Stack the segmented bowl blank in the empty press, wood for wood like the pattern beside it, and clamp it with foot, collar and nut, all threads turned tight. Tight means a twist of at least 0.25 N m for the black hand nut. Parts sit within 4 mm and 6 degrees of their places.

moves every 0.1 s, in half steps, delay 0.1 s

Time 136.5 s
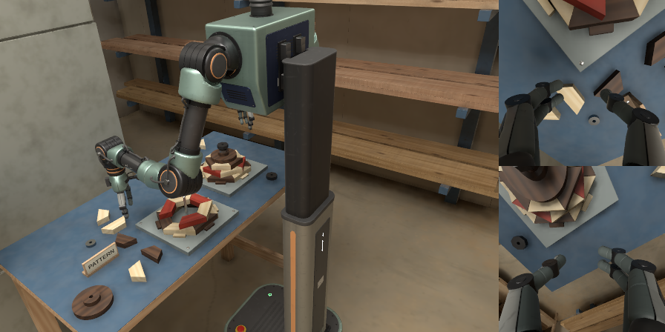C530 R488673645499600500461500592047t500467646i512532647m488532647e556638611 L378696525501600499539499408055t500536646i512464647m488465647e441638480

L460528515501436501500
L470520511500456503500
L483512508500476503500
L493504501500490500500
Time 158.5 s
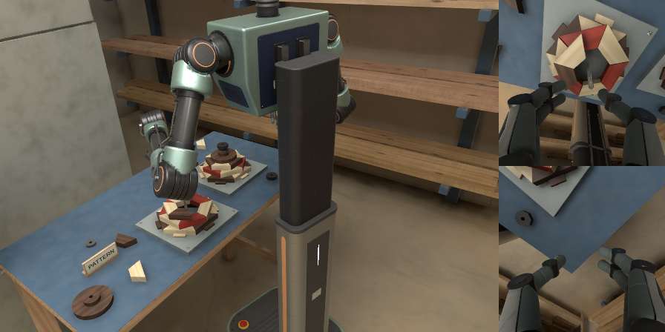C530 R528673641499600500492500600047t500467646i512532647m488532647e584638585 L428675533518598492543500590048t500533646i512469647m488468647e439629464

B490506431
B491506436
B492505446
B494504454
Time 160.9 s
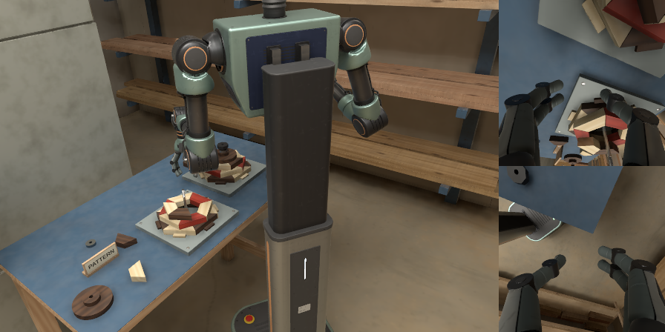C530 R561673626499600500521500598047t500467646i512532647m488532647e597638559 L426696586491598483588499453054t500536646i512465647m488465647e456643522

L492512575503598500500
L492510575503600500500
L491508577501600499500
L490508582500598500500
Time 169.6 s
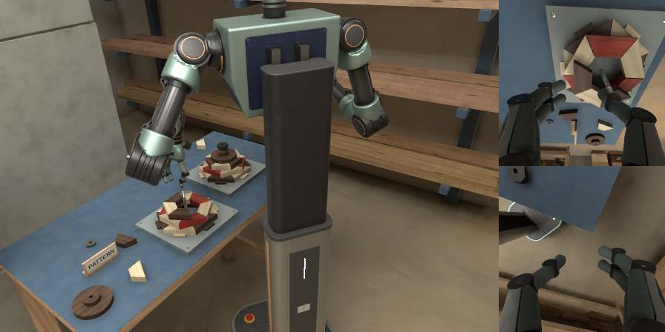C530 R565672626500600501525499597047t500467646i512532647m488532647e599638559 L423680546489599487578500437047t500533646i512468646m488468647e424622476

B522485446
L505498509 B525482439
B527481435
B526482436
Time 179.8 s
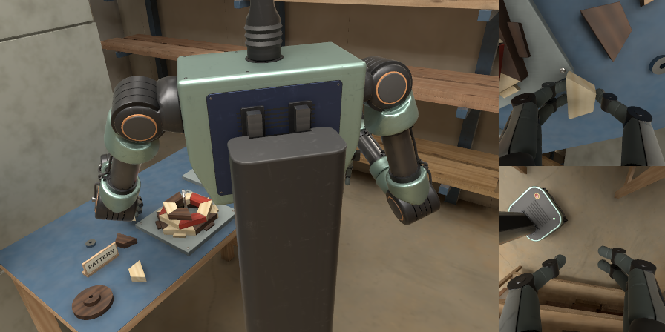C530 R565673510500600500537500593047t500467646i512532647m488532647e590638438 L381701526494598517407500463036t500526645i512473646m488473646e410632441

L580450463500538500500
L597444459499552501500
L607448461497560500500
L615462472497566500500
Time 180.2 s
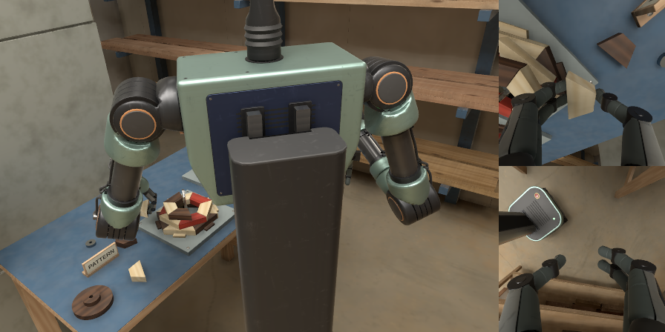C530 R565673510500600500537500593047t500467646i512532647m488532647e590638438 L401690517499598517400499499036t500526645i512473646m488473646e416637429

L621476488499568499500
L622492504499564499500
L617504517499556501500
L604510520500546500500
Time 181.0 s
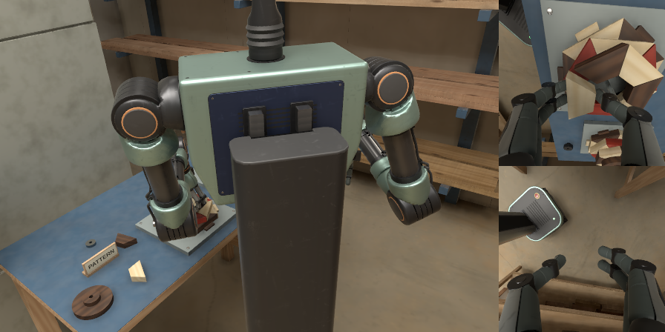C530 R566673510499600500537500593047t500467646i512532647m488532647e590638438 L442691521510599513420500560036t500526645i512473646m488473646e448641435

hold
hold
Lt500493499i500507498
hold
hold
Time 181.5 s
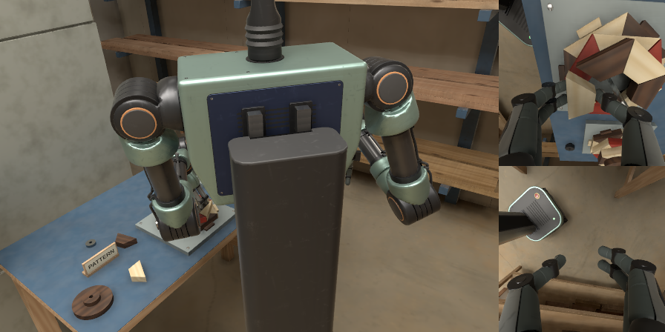C530 R565673510499600500537500593047t500467646i512532647m488532647e590638438 L442691521510599513420500560036t500526645i512473646m488473646e448641435

L497508500500502500500
L494518500
L492520500
L493520501
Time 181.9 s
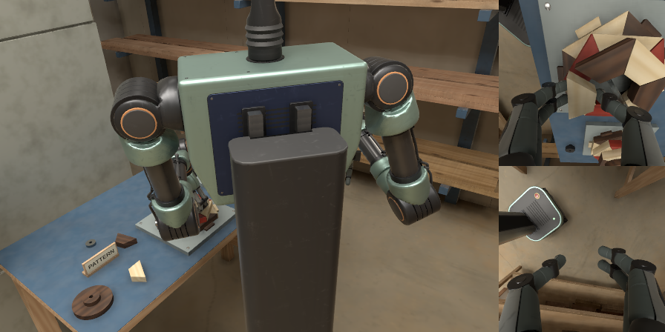C530 R565673510499600500537500593047t500467646i512532647m488532647e590638438 L441694521510599513421500561036t500527646i512474646m488474646e447641435

L493516504
L494512503
L496508501
L499506499501500499500
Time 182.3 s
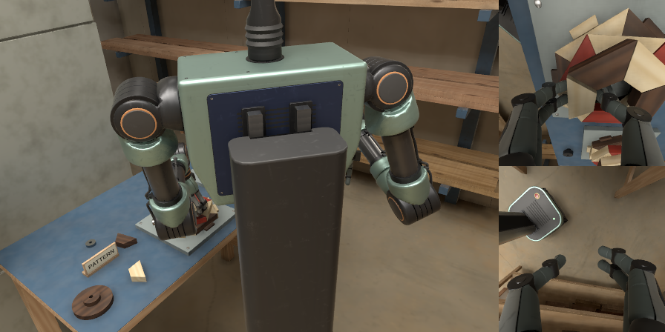C530 R565673510499600500537500593047t500467646i512532647m488532647e590638438 L440697522510599512421500561036t500527646i512474646m488474646e446641436

hold
hold
Lt500494499i500505499m500504500
Lt500498500i500502500m500501500
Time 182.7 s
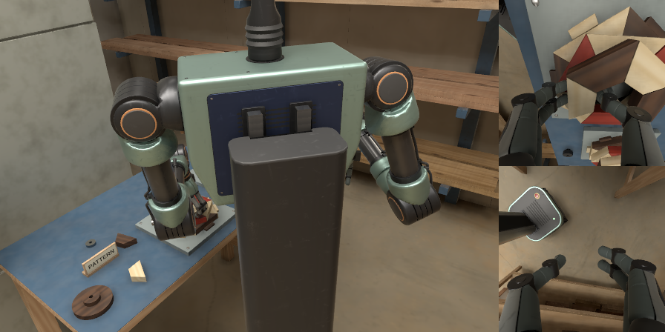C530 R565673510499600500537500593047t500467646i512532647m488532647e590638438 L440698522510599513421500561036t500527646i512474646m488474646e445641436

Lt500501500i500499500m500499500
L500496497t500502500i500498500m500498500
L499482499t500503500i500496500m500497500
L496468496501498501500t500504500i500496500m500496500
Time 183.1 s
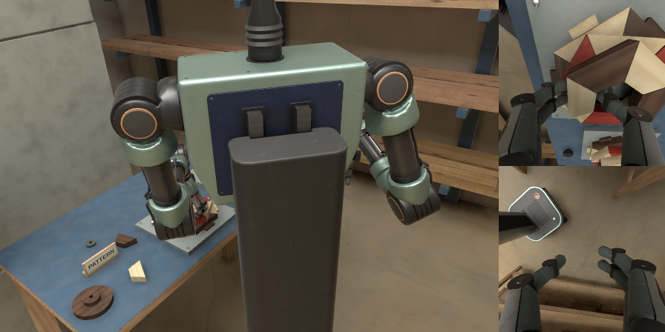C530 R565673510499600500537500593047t500467646i512532647m488532647e590638438 L440696522510599513421500561040t500529646i512472646m488472646e446641436

L490458482500492503500i500498500
L479458465496484504500t500503500i500499500
L458476441491472505500i500499500
L441496419488458505500
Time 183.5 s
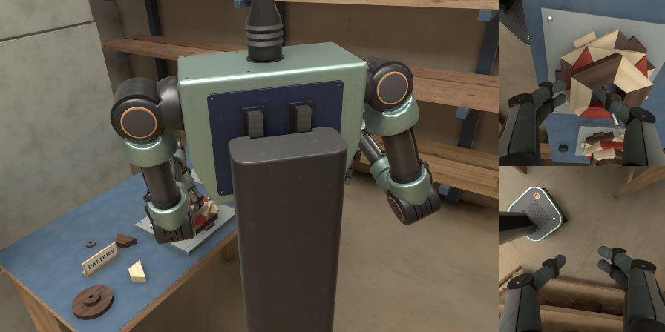C530 R566673510499600500537500593047t500467646i512532647m488532647e590638438 L434689515506599511414499550046t500533646i512469646m488469646e443642430

L430510407486446505500
L425520404480438505500t500504499i500496500m500496500
L426526405479434503500i500496500
L425530404479432500500t500503500
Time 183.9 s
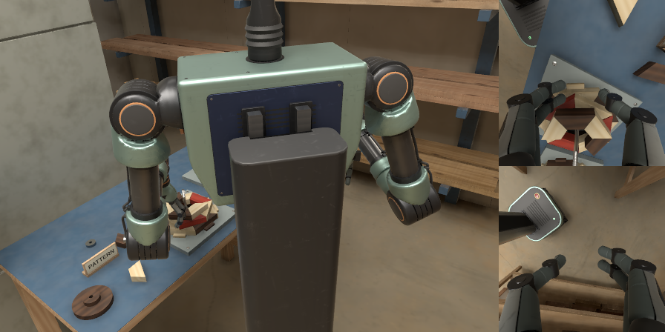C530 R565673510499600500537500593047t500467646i512532647m488532647e590638438 L418693494500600499400500507052t500536645i512467646m488466646e428642416

L426530405480436499500
L430528412483444496500
L439526423486456496500
L453520438492470497500
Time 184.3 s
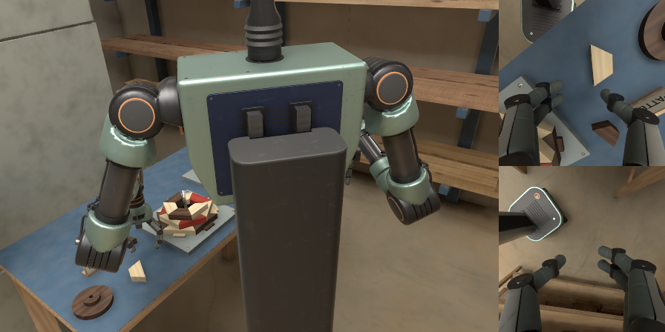C530 R565673510500600500537500593047t500467646i512532647m488532647e590638438 L402700473505599486407500463054t500537646i512465646m488465646e408634404

L469512456496482498500
L482508473497490500500
L494504487
L499500496500498500500
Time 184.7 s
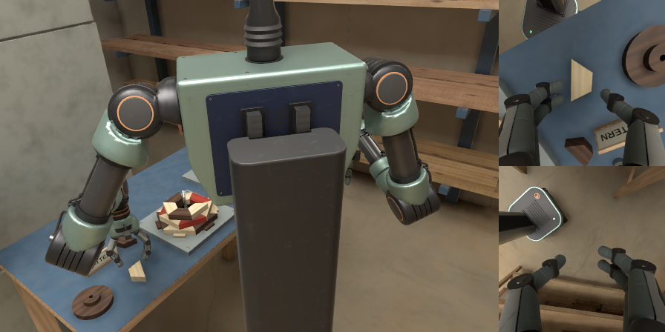C530 R565673510500600500537500593047t500467646i512532647m488532647e590638438 L398702468507599485410500457054t500537646i512465646m488465646e402629400

hold
hold
hold
L503510497
L503526497
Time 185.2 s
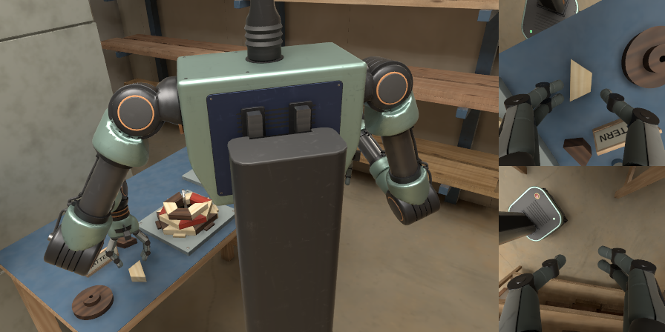C530 R565673510500600500537500593047t500467646i512532647m488532647e590638438 L398702468507599485410500457054t500537646i512465646m488465646e403630400

L503538500499500499500
L503542500t500496500i500504500m500504500
L501534499t500492500i500507500m500507500
L500522497t500496499i500503500m500503500
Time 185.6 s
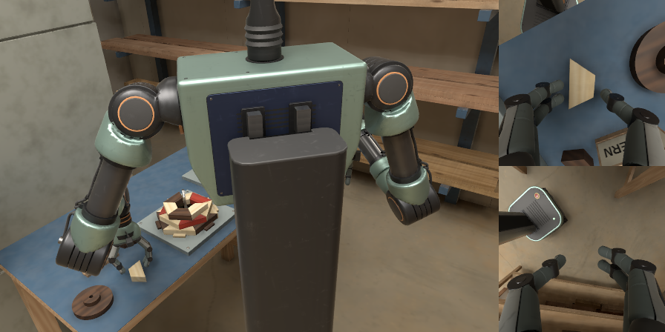C530 R565673510500600500537500593047t500467646i512532647m488532647e590638438 L399711468508598484410500456051t500535646i512467646m488466646e407633402

Lt500497500i500502500m500502500
L501500499t500495500i500504500m500505500
L501498499
Lt500495500i500504500m500505500
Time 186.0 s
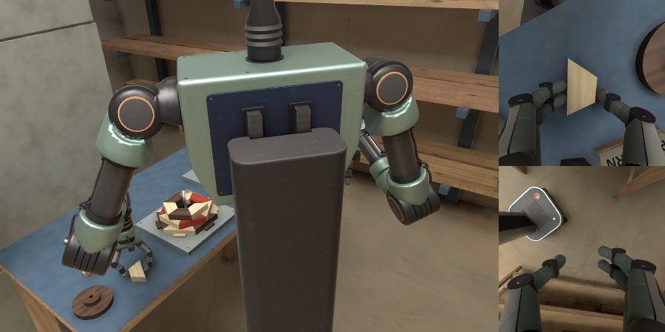C530 R565673510500600500537500593047t500467646i512532647m488532647e590638438 L399713468508598484410500456040t500529646i512471646m488471647e408633403

Lt500499500i500501500m500501500
Lt500495498i500502499m500503499
L501496499t500492498i500505499m500505499
L501484501t500491498i500506499m500506499
L501468510500498500500i500507499m500507498
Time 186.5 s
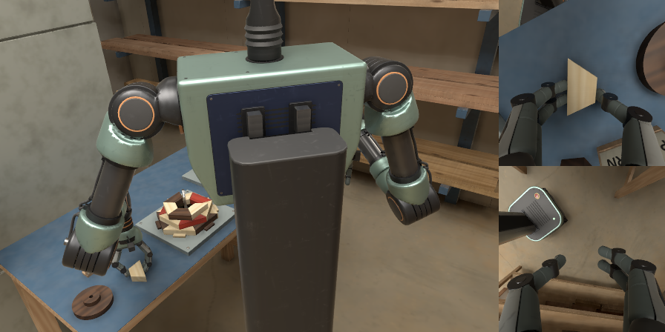C530 R565673510500600500537500593047t500467646i512532647m488532647e590638438 L399712469508598484410500456036t500526645i512473646m488473647e408633402

L508456539500490500500t500492498m500508498
L513448572500482500500
L516444596500472500500
L515442610500464500500
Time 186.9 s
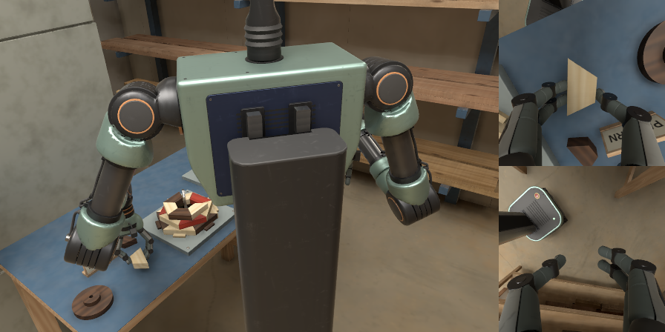C530 R565673510500600500537500593047t500467646i512532647m488532647e590638438 L400703480509598485415500448036t500526645i512473646m488473646e409635414

L515442616500460500500
L515446616500456500500
L519450617501454501500
L522458615501454501500
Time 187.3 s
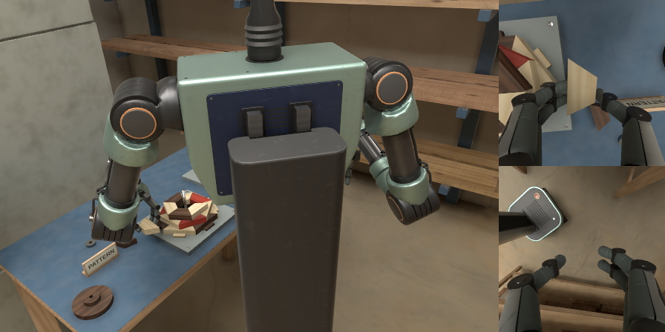C530 R565673510500600500537500593047t500467646i512532647m488532647e590638438 L404691506514598488435500424036t500526645i512473646m488474646e414635438

L530466618500452500500
L540476614500454500500
L559492608501458501500
L573508593501464501500
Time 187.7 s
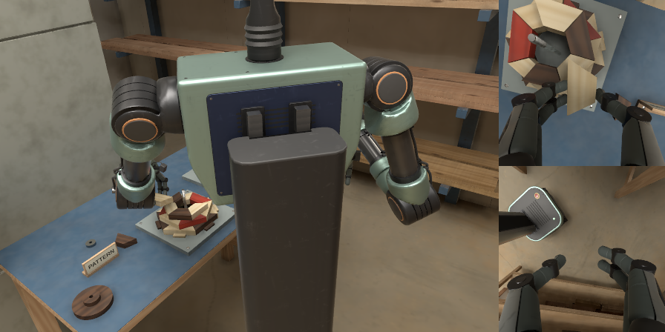C530 R565673510500600500537500593047t500467646i512532647m488532647e590638438 L412685532517598493466499406036t500526645i512473646m488473646e423627461

L577518571503472500500
L571522547503478500500
L550518523501486501500
L531512510
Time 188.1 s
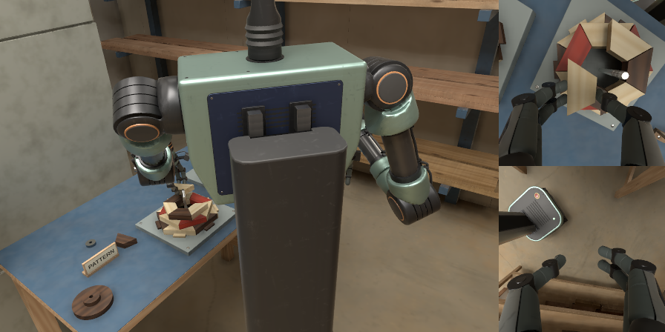C530 R566673510499600500537500593047t500467646i512532647m488532647e590638438 L428689546517598497486499401036t500526645i512473646m488473646e433622470

L514506504501498499500
L503500500
hold
hold
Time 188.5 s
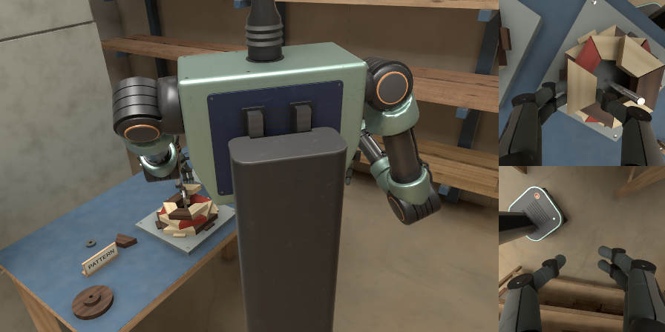C530 R565673510500600500537500593047t500467646i512532647m488532647e590638438 L431691548517598498488500401036t500526645i512473646m488474646e434622471

hold
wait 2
L497506494
L498514491501498499500
L496520490
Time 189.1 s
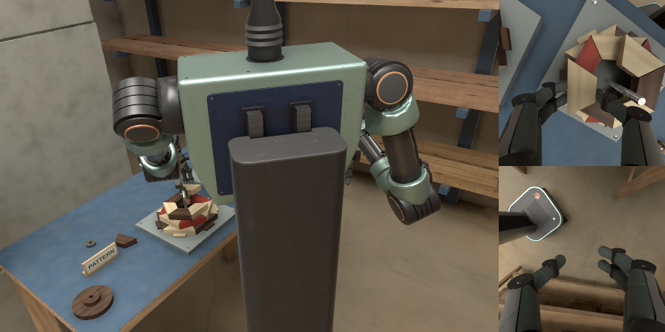C530 R565673510499600500537500593047t500467646i512532647m488532647e590638438 L430693547518598498488500401036t500526645i512473646m488473646e434622470

L498518489
L499516487
L499512490
L499508493
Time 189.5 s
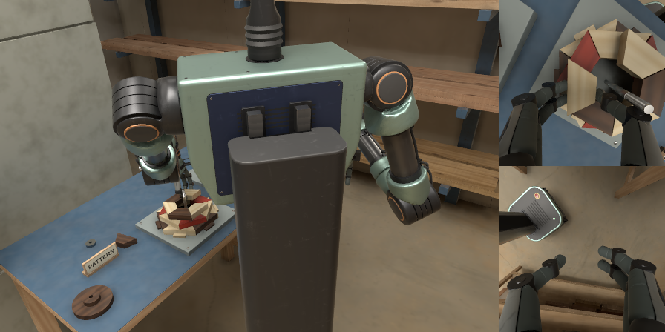C530 R565673510499600500537500593047t500467646i512532647m488532647e590638438 L430696545518598498488500401036t500526645i512473646m488473646e433624469

L499504496
L500500497
hold
hold
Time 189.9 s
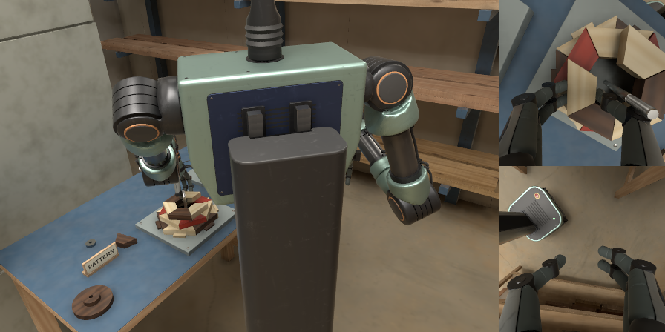C530 R565673510500600500537500593047t500467646i512532647m488532647e590638438 L430697545518598498488500401036t500526645i512473646m488473646e433624469

hold
Lt500496499i500503499m500504499
Lt500501500i500501500m500501500
L500498497499500499500t500502500i500498500m500498500
L500496497t500502500i500497500m500497500
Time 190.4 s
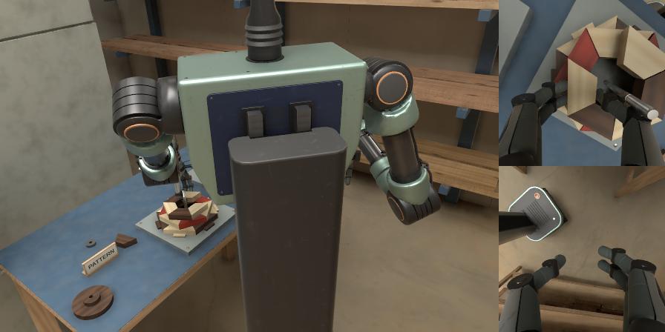C530 R565673510499600500537500593047t500467646i512532647m488532647e590638438 L430697545518598498488500401038t500528646i512473646m488473646e433623469

L499482499t500503500i500495500m500496500
L496470496t500503500m500496500
L484464485t500504500i500498500
L466462468i500499500
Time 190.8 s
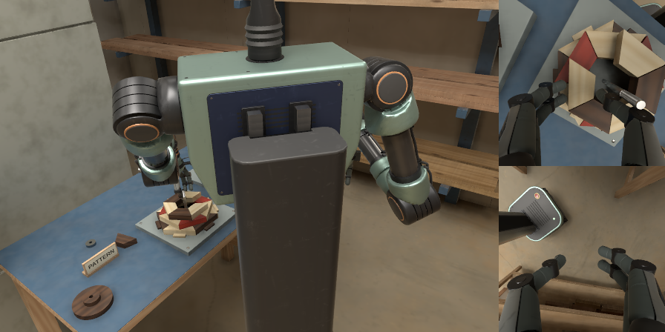C530 R565673510499600500537500593047t500467646i512532647m488532647e590638438 L429692544518598498488500401046t500531646i512469646m488469646e432625467

L441470448500504500500
L420482435500508500500
L408498427500512500500
L405510427500516500500t500504500i500496500m500496500
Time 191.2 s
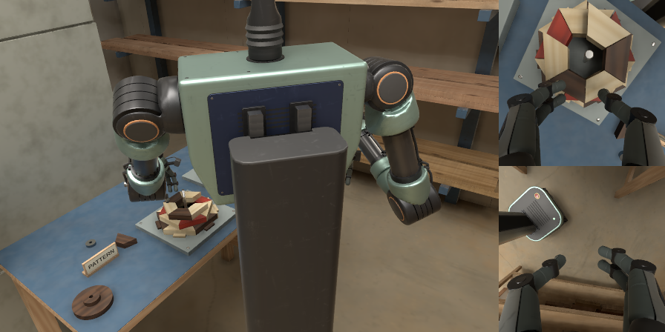C530 R565673510499600500537500593047t500467646i512532647m488532647e590638438 L413688531518598497483500401048t500533646i512468646m488468646e422630456

L405522427500520500500
L408530430499522501500
L412536431499520501500
L414536434500520500500
